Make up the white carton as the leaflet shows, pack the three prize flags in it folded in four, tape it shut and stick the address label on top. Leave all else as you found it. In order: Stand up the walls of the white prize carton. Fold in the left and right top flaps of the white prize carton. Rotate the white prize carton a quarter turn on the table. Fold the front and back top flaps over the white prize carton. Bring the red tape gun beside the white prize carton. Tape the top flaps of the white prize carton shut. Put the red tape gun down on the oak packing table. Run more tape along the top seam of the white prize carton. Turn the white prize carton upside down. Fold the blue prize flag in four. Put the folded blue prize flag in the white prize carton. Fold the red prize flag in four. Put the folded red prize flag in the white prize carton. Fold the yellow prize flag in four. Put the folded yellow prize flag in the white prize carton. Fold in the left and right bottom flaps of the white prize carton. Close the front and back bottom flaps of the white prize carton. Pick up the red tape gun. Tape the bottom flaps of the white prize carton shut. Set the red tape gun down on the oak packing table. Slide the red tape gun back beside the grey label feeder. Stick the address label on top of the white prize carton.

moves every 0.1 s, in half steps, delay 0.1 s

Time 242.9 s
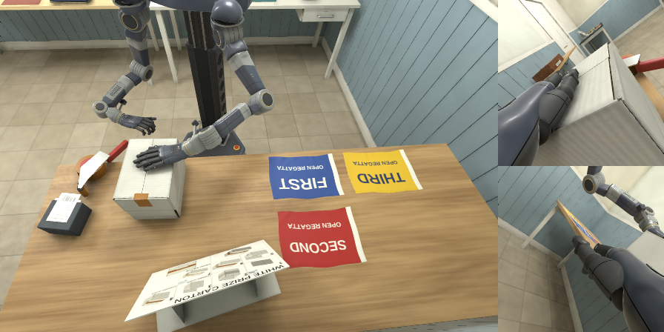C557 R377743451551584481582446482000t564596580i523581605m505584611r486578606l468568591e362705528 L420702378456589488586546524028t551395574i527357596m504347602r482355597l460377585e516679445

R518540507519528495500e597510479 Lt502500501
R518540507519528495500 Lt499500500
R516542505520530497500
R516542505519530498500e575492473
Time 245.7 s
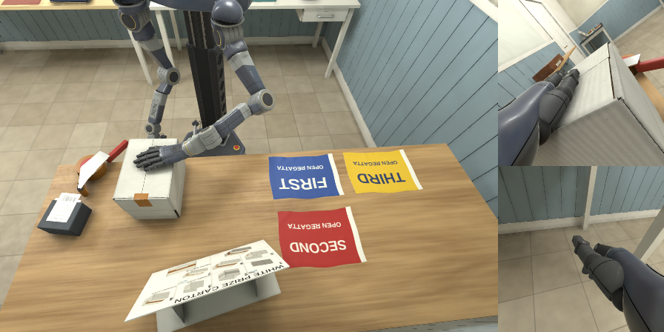C557 R382800434543587475448501414000t564596580i523581605m505584611r486578606l468568591e398705520 L420702378456589488586546524029t551395575i527357596m504347602r482355597l460377585e516679445

R473502498498534501500 Lt498499499
R475504497498534501500e527490472 Lt499499499
R473504498500534500500e530486460 Lt501501500
R473502498500536500500e533480445 Lt501500500
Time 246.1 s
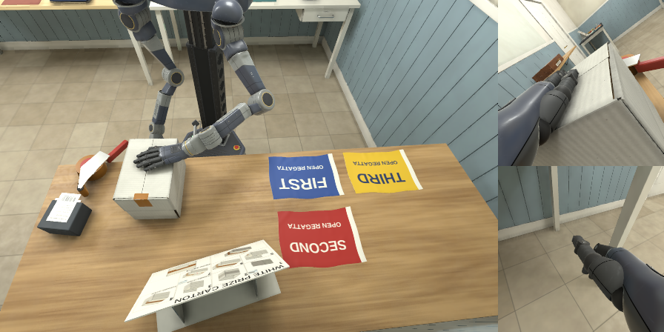C557 R376801432534587464427500432000t564596580i523581605m505584611r486578606l468568591e404703516 L420703378456589488586546524028t550394574i527357596m504347602r482355597l460377585e516679445

R480500497498528501500e524482452
R492500499500512503500e511492474 Lt499500500
Lt501501500
hold
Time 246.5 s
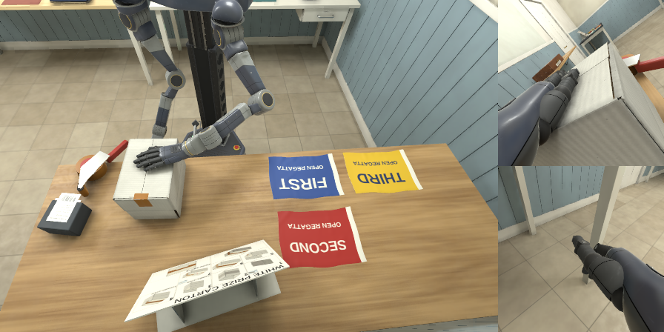C557 R372802431526587457415500447000t564596580i523581605m505584611r486578606l468568591e409699507 L420703378456589488586546524028t551394574i527357596m504347602r482355597l460377585e516679445

R498498501
Lt501500500
R501500504502500499500
R506504511504502495500
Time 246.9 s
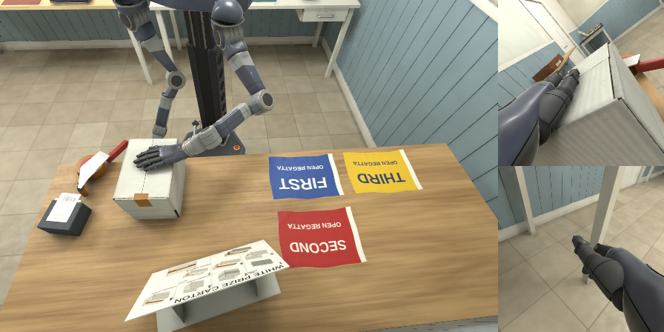C557 R372802431526587458415500447000t564596580i523581605m505584611r486578606l468568591e410699507 L420703378456589488586546524029t552395574i527357596m504347602r482355597l460377585e516679445

R511508517505504494500 Lt499500500
R514510522510504493500e506498508
R517512525511506492500e507500515
R516512531511510492500e504502525
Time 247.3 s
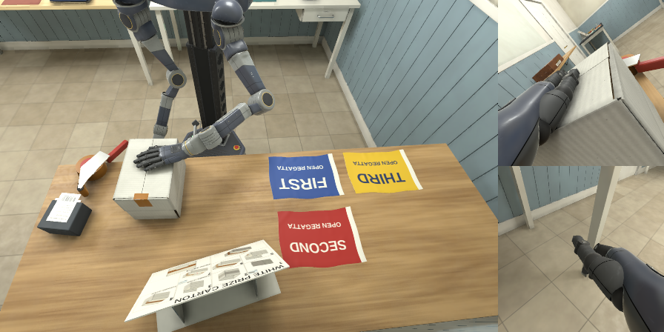C557 R374804435529588461414506449000t564596580i523581605m505584611r486578606l468568591e410699509 L420702378456589488586546524028t551395574i527357596m504347602r482355597l460377585e516679445

R512512539514512492500e502502529
R507510542516516495500e501502532
R499508541514520499500e499504536
R494504542511522502500e496504538
